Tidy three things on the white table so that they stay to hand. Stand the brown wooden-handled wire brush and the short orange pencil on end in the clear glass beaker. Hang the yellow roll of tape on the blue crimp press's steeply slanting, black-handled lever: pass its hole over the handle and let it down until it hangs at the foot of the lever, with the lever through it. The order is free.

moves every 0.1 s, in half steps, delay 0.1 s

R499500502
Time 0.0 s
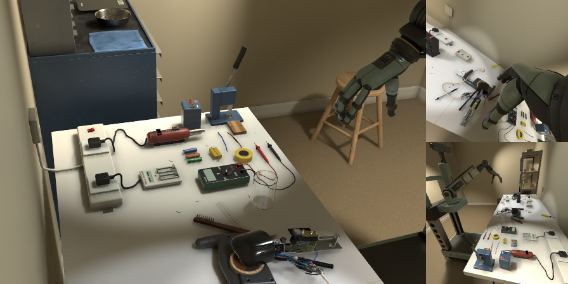C534 R593630477500600500405500469096t515488623i521606624m504606625r487607622e635591502

Rm500498500
Ri498500500m500481499r500489501
R497498501i496500500m500456485r500458494
Ri495500500m502446462r502437467
Rm502461457r503451448
Ri498500500m502484471r502480459
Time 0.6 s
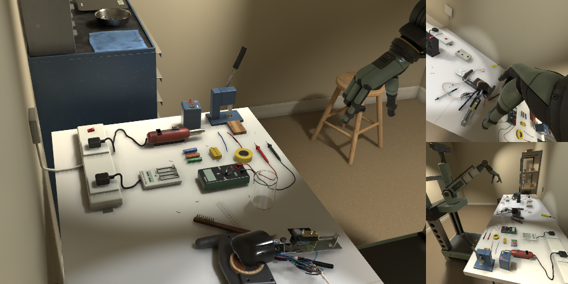C534 R593630477500600500405500470075t515488623i517605624m505552598r489548601e635591502

Rr501497481
Rm500499494r500499493
Ri500499500m500500495r500501495
R496508503500504500500t500503501i500496501
R491520504500510500500t500507501i500494501
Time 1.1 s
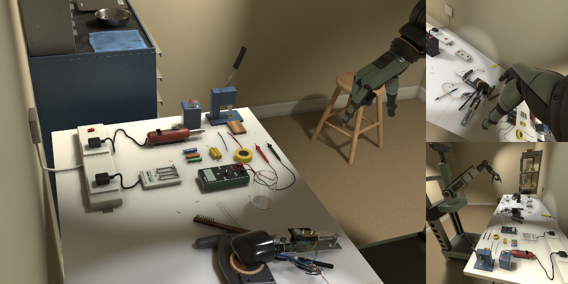C534 R593630477500600500405500470071t515488623i515605624m506543576r490539568e635591502

R482542509500520500500t500510501i500492501
R470566514498530499500t500510500i500490500
R462586517498538499500t500509499i500490497
R459596519500542500500t500509494i500490491
R456600520499544502500t500511488i500491487
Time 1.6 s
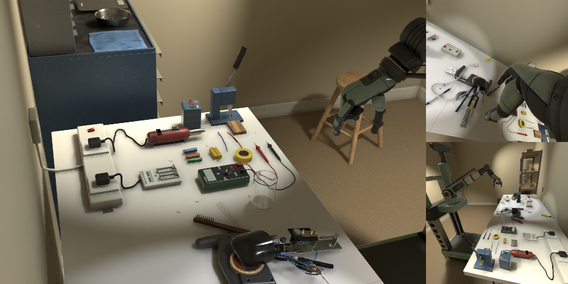C534 R587643480501600499401501489048t515503624i515588623m506544574r490541566e633600500

R455604522499544502500t500511484i500491486
R454606524497544501500t501509488i501491491
R452606523497544501500t501509494i501491497
R452600523497544501500t501510498i501490500
R451594522497544501500t501511499i501495500
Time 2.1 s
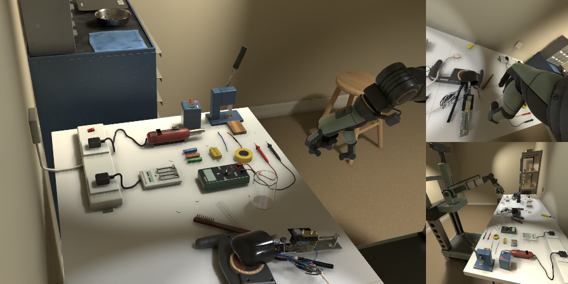C534 R578664484500600498402500520026t516518607i516574608m506544574r490541566e626620497

R447584524496544503500i501495500
R446578526496544503500t500497500i501497499
R445574528495542504500t500502498i502489496m500500498r500500497
R449574525493542505500t500498500i500498500m500500501r500499500
R454578524491540509500t500502500m500500501r500500501
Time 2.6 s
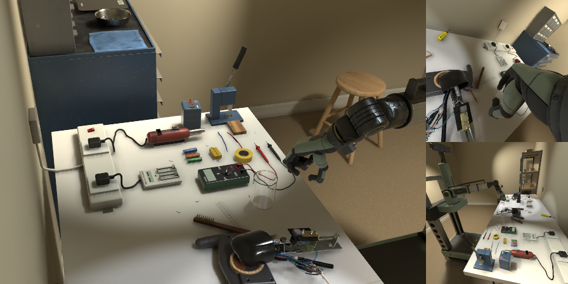C534 R567684489497600495415500552013t517526606i518564607m506544574r490541566e614636494

R463586519490540511500t500502500i499499500m500500501r500500501
R471596517488538514500t500509497i501491496m500500497r500500497
R477602515486538518500t501501500i500501500m500501500r501500500
R482604513485536517500i499505502m500500501r500500501
R484600510485534517500t500497502
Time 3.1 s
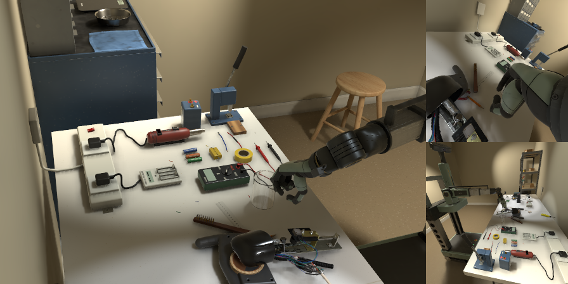C534 R558706494484598489437499577006t518531605i518561606m506544573r491540565e607654493

R487582507488528514500
R490558506492520512500
R495534504
hold
R499504502500502500500
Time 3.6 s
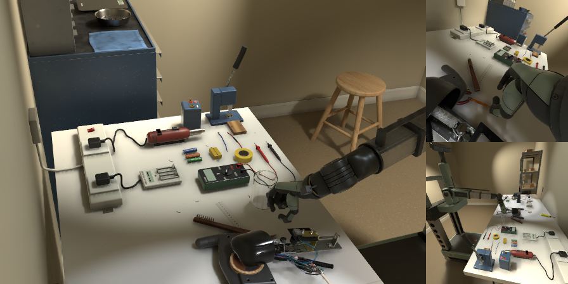C534 R555721495473595485451500587010t518529606i518565608m506543574r490540566e606670493

hold
hold
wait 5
R498502499
R495514497
R492532494
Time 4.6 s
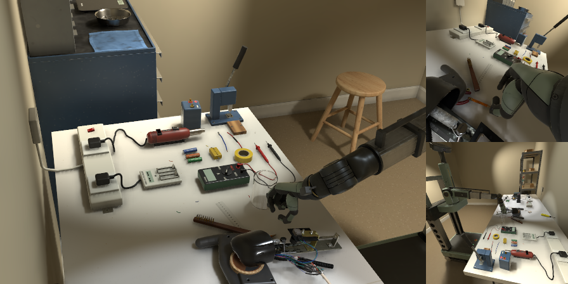C534 R555721495473595485451500587010t517529606i518565608m506543574r490540566e606670493

R488556489
R485572486
R489572487
R493560492
R497540496
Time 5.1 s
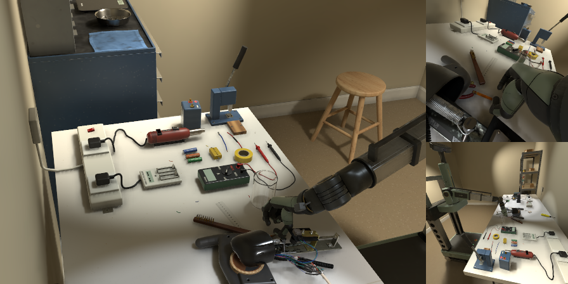C534 R552734492473595485451500587010t517529606i518565608m506543574r490540566e603680490

R498526499
R499512502
R499504502
hold
hold
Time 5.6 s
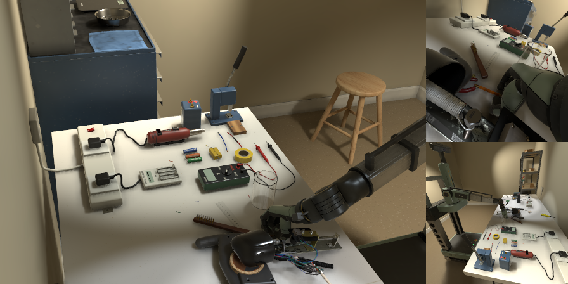C534 R552739492473595485451500587010t518529606i518565608m506543574r490540566e603685490

R497502501500502500500t499503500i500497500
Rt500505500i501495500
hold
Ri501495501
Ri500496501
Rt499501501i500495501
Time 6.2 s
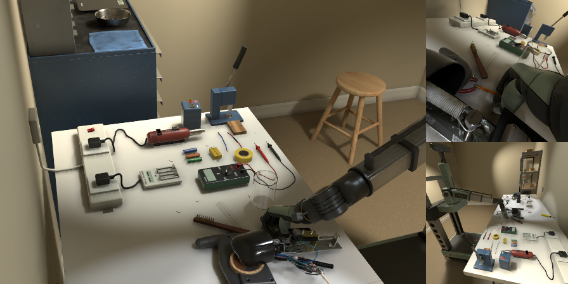C534 R552739492473595485452500588002t518534606i519559608m506543574r490540566e603685490

R500502500t499502500i500495500
Rt499503500i500495500
Rt500503500
Rt500499500i500499500
Rt500502499i500497498m500500499r500500499
Rt500502498m500500497r500500497
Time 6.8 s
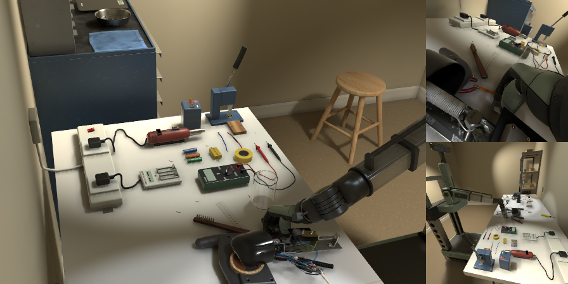C534 R552739492473595485452500588000t518536606i519554608m506543574r490540566e603685489

Rt500503498i501496498m500500497
R499496502t500503499m500500497r500500497
R499488502t500504499m500500497r500500497
R501476503t500505498i500496498m500500497
R507460504t500503499i500497499m500500497r500500497
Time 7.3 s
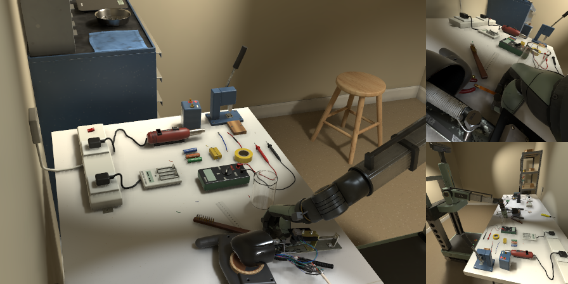C534 R552738492473595485452500588000t518536606i519553608m506543569r490540561e603685490

R512442506t500502499m500500497r500501498
R515440510m500501498
R513448509r500501500
R510466507m500500501
hold
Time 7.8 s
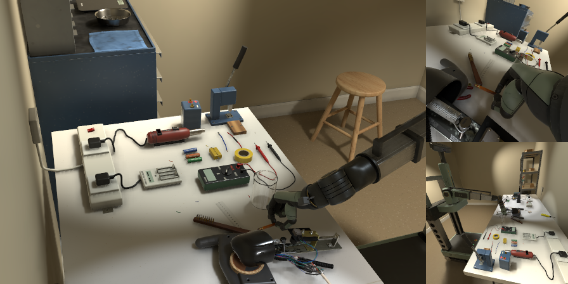C534 R555727494473595485452500588000t518536606i519553608m506544566r490541559e606676491

hold
hold
R497492501504496497500
R497484501511490497500
R496470503518482496500
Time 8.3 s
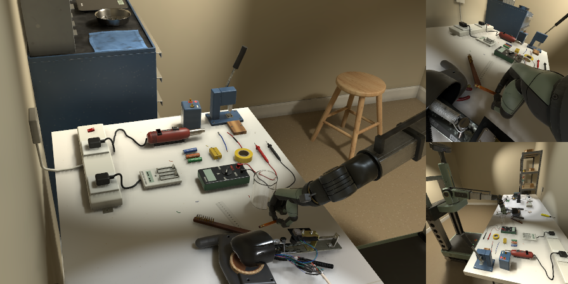C534 R555726494473595486451499587000t518536606i519553608m506544567r490542559e606674491

R497462505526476493500
R497454505530472493500
R495452504533472492500
R495452504533470492500
R495452504533470492500
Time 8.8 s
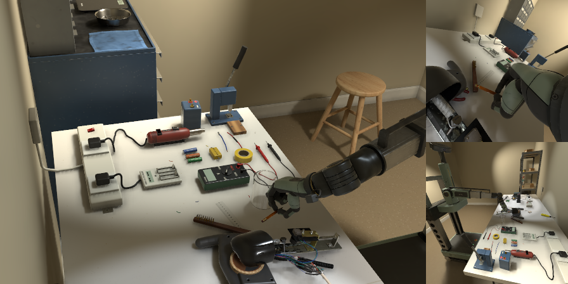C534 R555716495480598502435485574000t518536606i519553608m506544567r490542559e607668490

R497452505533470492500
R497452505533472492500
R497452505534472491500
R497452505533472492500
R497452505533470492500
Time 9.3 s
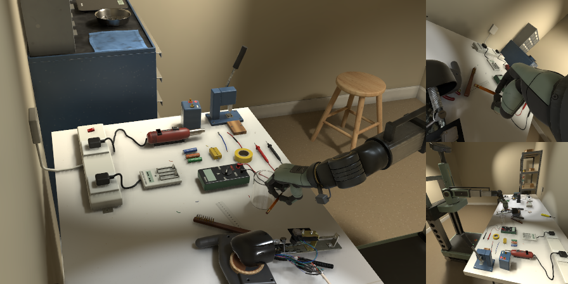C534 R554705497484596524419473552000t518536606i519553608m506544567r490542559e608662488

R498456508533470492500
R497458510533470492500t501503499i501496498m500501499
R497464514533470492500t501504498i501496497m500501498r500501499
R495472522533470492500t501505498i501495497m500501498r500501498
R493480530534472491500m500500498r500501498
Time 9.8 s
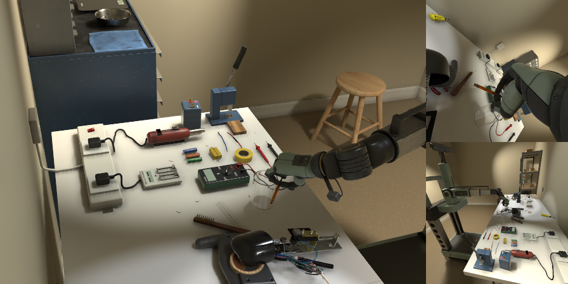C534 R554696500481588544408469523000t518536606i519552608m506545565r490542559e610657488

R491488540533472492500t501506497i501494496m500500498r500501498
R490494546533472492500
R490500551533470492500
R491502552533470492500
R490502554533470492500
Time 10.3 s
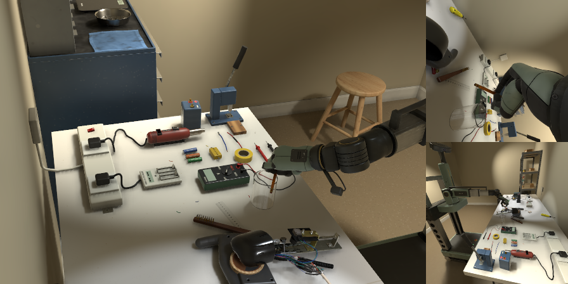C534 R552694510475575561404473494000t518536606i519552608m507545563r490543556e612658495

R490502554531470491500
R490502555533472492500
R490504555533472492500
R490504554533470492500
R492506550532470490500
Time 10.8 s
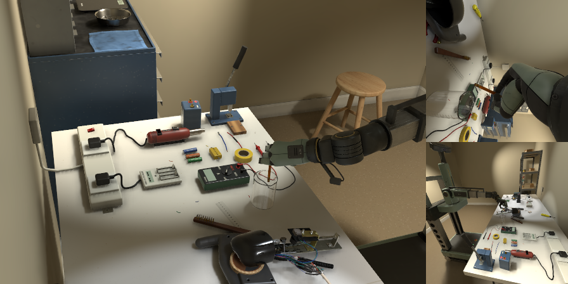C534 R549694522464560571407484467000t518536606i519552608m507545563r490543556e615661507

R494510546531472491500
R493512539529474492500
R495510531523480494500t500504499i501495497
R496508521516486495500t500503500i501497498m500500501r500499500
R499504511508492497500m500500502r500499502
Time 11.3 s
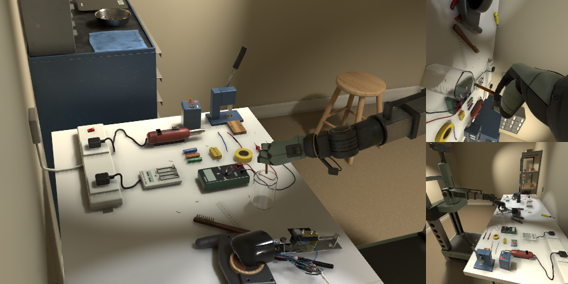C534 R548695531454547575415498448000t518536606i519552608m507545563r490543556e617665518

R498502504r500499502
Rm500500502r500499502
hold
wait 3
R500512500497500496500
R500530500495502493500
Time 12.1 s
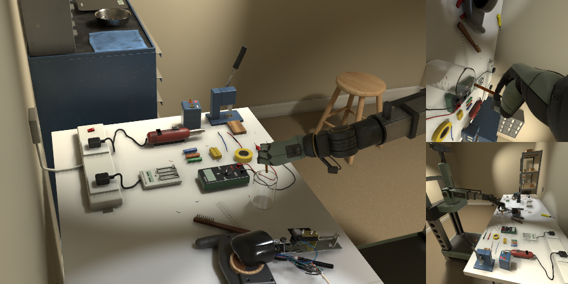C534 R547696532451545575416501445000t518536607i519553608m507545566r490542559e617665520

R499554502493502492500
R499570502494500495500
R499566502
R500554500
R500534500t500503498
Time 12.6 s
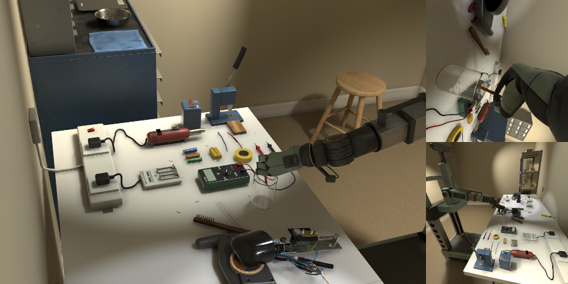C534 R547707532454550573416502445000t518536607i519553608m507545566r490542559e616673521

R500520500m500499501r500500501
hold
R499504502
hold
hold
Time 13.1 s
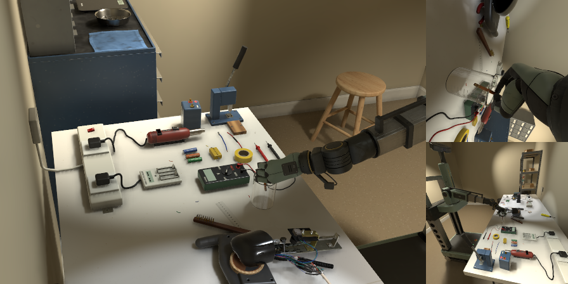C534 R548712532453550573416502445000t518536606i519553608m507544567r490542560e616677521

hold
Rt500501500i500498499
Rt500500501i500499500
Rt500499500i500501500
hold
Rt500499499i500502499
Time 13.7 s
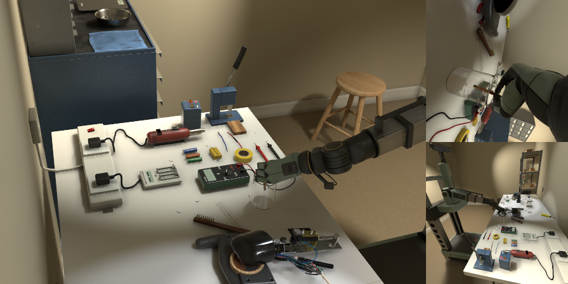C534 R547712532453550573416503445000t518536607i519553608m507544567r490542560e616677521

Rt500498500i500503500m500500501r500500501
Rt500495500i499508500m500500504r500499503
Rt500494501i499508500m500500505r500499504
Rt500497500i499505500m500500505r500499504
Rt499500500r500500503
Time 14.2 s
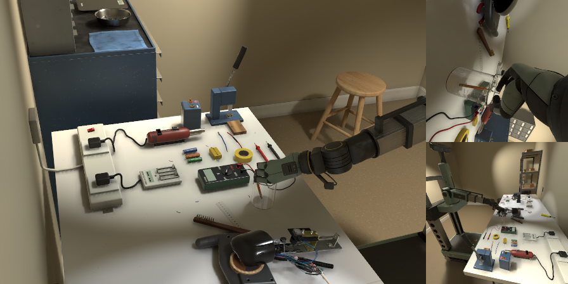C534 R547712532454550573416503445004t518532606i519559608m507543570r490541562e616677521

R500494500t500501500r500500502
R501484498t500501500m500500501
R502466496
R503444495
R503438495
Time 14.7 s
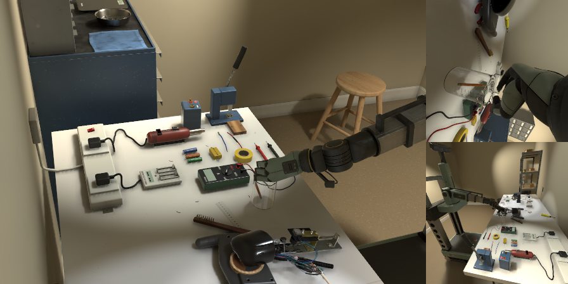C534 R548710532454550573416503445007t517531607i518562608m507543574r490540566e616674520

R503448495
R502466496
hold
hold
hold
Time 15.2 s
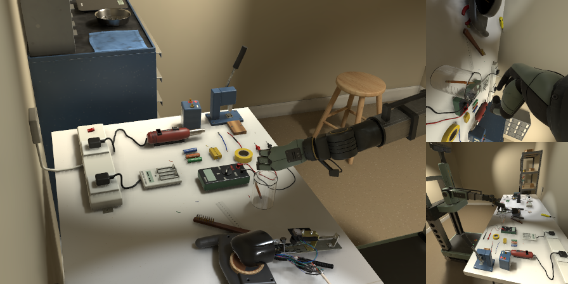C534 R548700531454550573416503445007t517531607i518562608m507543574r490540566e617666520

hold
Rt500499501i499502502
Rt501493509i498510511
Rt501480517i497526517
Rt501466515i498534512
Rt499468507i499527504
Rt497478500i500514499
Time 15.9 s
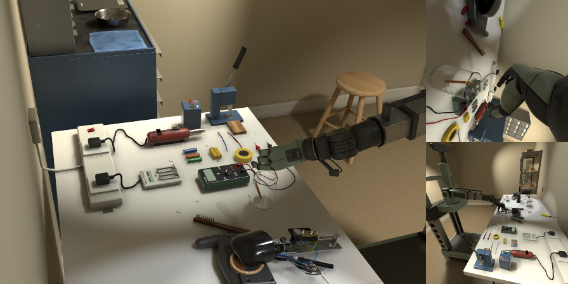C534 R548700531454550573416503445041t519510623i515590625m507543574r490540566e617666520

Rt497490498i501507498
hold
hold
Ri500501500
hold
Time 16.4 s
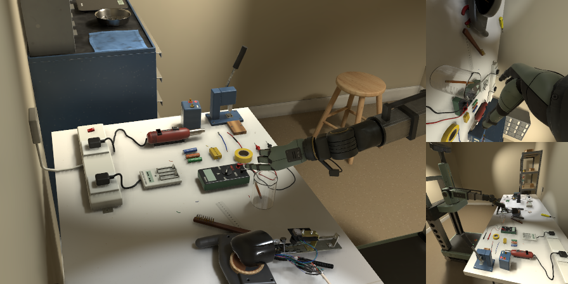C534 R548700531454550573416503445071t516488623i516606623m507543574r490540566e617666520

hold
hold
R494490499496498494500t500507502i500498501
R487480495492496489500t500510502i500495502
R476464490483490480500t499512501i499492502
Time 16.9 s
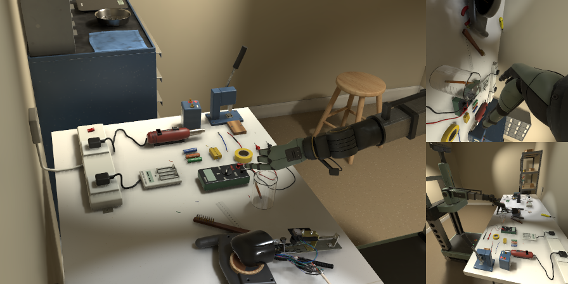C534 R548699531454552572417504445068t516492624i516605624m507543574r490540566e616666520

R465454484479486476500t499511500i499490501
R453452478475482469500t500509500i500491500
R441460470474482468500t500509500i500494499
R429472463474482468500t500510500i500494499
R420484459474480468500t500511500i500492500
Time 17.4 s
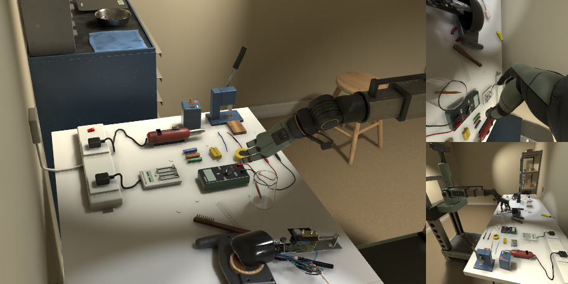C534 R539691526460572557425510435043t515508625i515590626m507543574r490540566e604651524

R413490455472480467500t500509500i500490500
R412494453472480467500t500509500i500490500
R411496454472482467500t500508500i500490500
R415502456474482468500t500502500i500490500
R423512462474482468500t500503500i500495500
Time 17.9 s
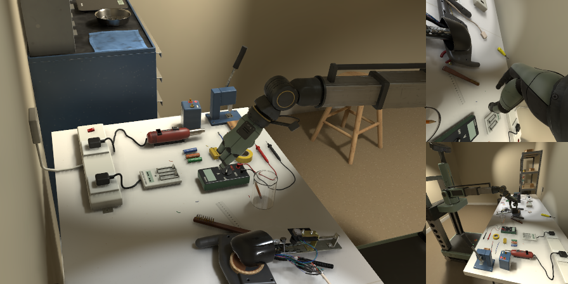C534 R520690515473590535438512422021t515523625i515575626m507543574r490540566e575641526

R435526469474482468500t500501500
R451544477472482467500t501509498i501493498m500500499r500500499
R462560487472482467500t500502500i500498500m499500500r500500501
R471570492472482467500t500504499i500496499r500500501
R474574493474482468500t500508498i501492498m500500498r500500498
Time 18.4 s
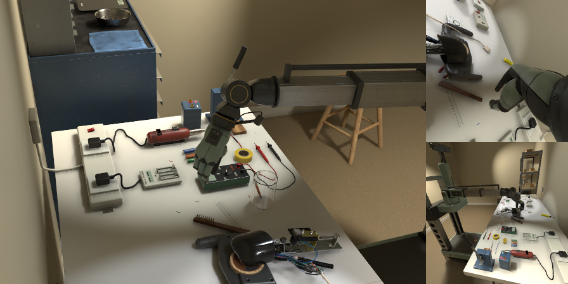C534 R509698508491598515452509413012t516528624i516567625m506543573r490540565e548645530

R477572493475482469500t500498500i499500500m500500501r500499500
R479568494476484472500i499503501r500500501
R482552495480488478500r500500501
R487534498488492485500
R494518499493496492500
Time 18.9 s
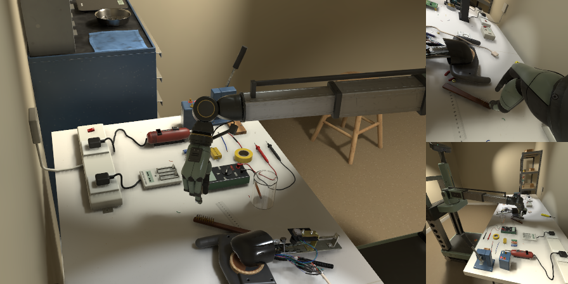C534 R505713506513599497465501407014t515526624i515568625m506543574r490540566e529661537

hold
R500500500
hold
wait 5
R505508498
R509522496
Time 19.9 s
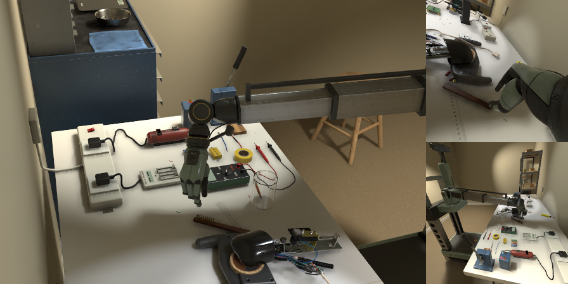C534 R504716505516598494466500406015t515526624i515568625m506543574r490540566e527664538

R517542493
R521558490
R521564490
R518560491
R512550495
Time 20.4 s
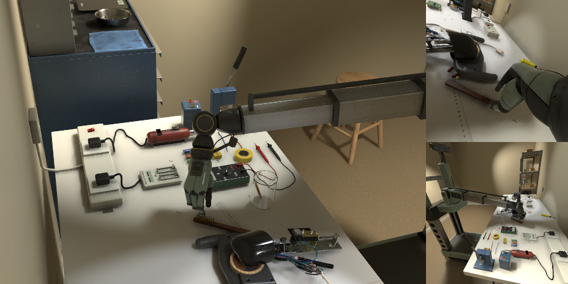C534 R507724504516598494466500406015t515526624i515568625m506543574r490540566e530672537

R506540496
R503526499
R500518500
hold
hold
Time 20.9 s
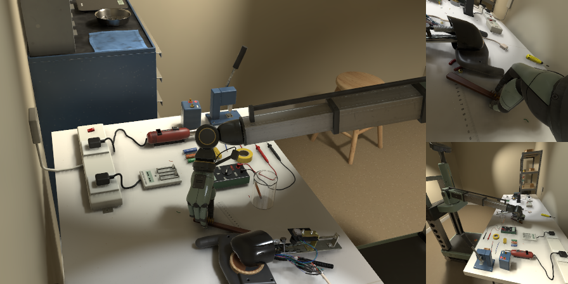C534 R509734503516598494466500406015t515526624i515568625m506543574r490540566e531680536

hold
Rt500503500i500498500
Rt500505500i500496500
hold
Rt500504500i500496500
Rt500504500i500496500
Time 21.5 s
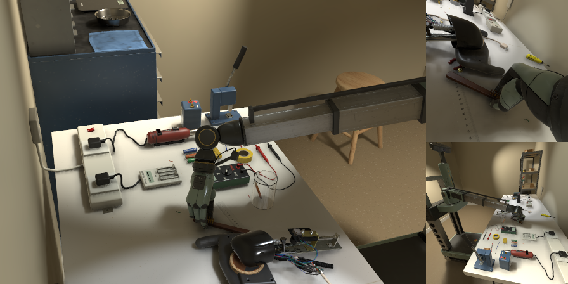C534 R509734503516598494466500406010t515529624i515565625m506543574r490540566e531681536

Ri500496500
Rt500504500i501496500
Rt500504500i501495500
Rt500502499i500497499
Rt500507497i501492497m500500498r500500498
Rt501513495i502488495m500500497r500500497
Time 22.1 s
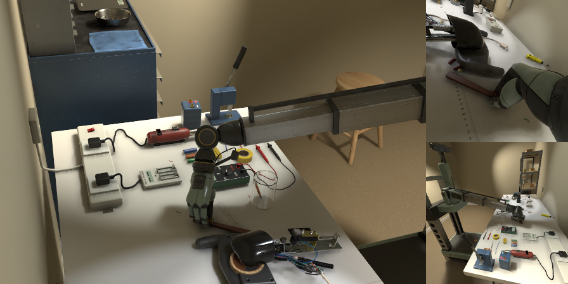C534 R509734503516598494466500406003t515533625i516560626m506543575r490540566e531680536

Rt501514496i502488496m500500497r500500497
Ri502488496m500500497r500500497
Rt501513496m500500497r500500497
Rm500500497r500500497
Rm500500497r500501497
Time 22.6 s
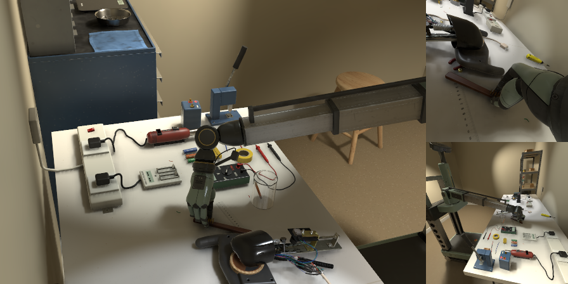C534 R509734503516598494466500406002t515535624i516559625m506544570r490540561e531681536

hold
Rm500500497r500501498
hold
Rm500500497r500501498
hold
Rm500501498r500501499
hold
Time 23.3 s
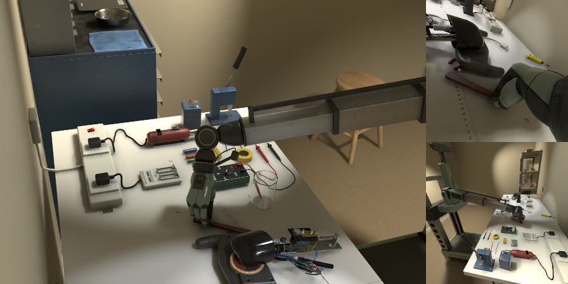C534 R509734503516598494466500406002t515535624i516559625m506544565r490542557e531681536

hold
R500490500
R500480500
R500458500
R502438501502500501500
R504424502510502507500
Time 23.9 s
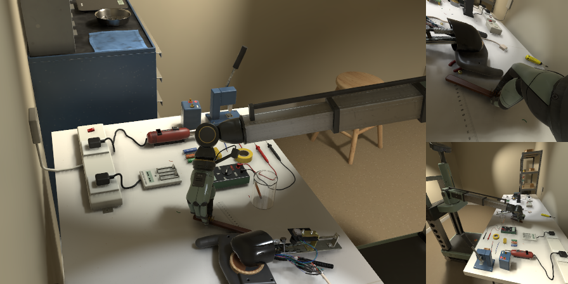C534 R509731503516599494466500406002t515535624i516559625m506545563r490543556e531678536

R508416502517506515500
R511418501525510522500
R513418502529512526500
R513422502533514528500
R513424500535514529500
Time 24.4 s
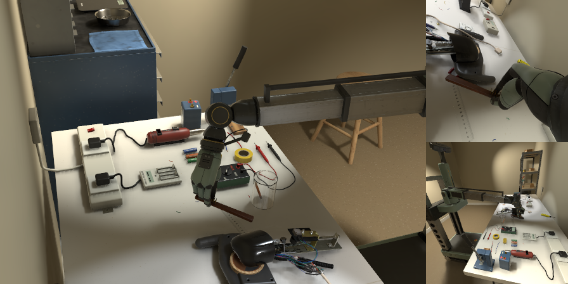C534 R510714504505600507461508408002t515535624i516559625m506545563r490543556e540659531

R513424500535514529500t503512496m500500499
R512426499534514531500
R511426501534514531500
R511426501534514531500
R514428503535514529500
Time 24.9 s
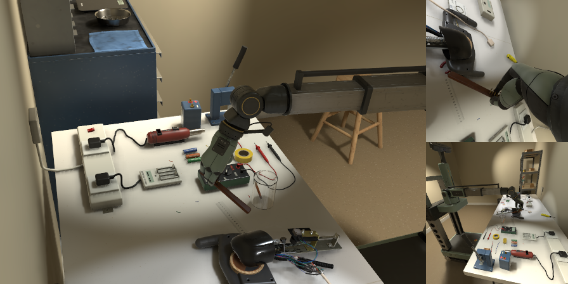C534 R512697505485593533448521417002t517535624i516559625m506545562r490543556e555643519

R516432504535514529500
R526444511535514529500
R536460521535514529500t500512496
R551476533532514530500
R560490540535512529500
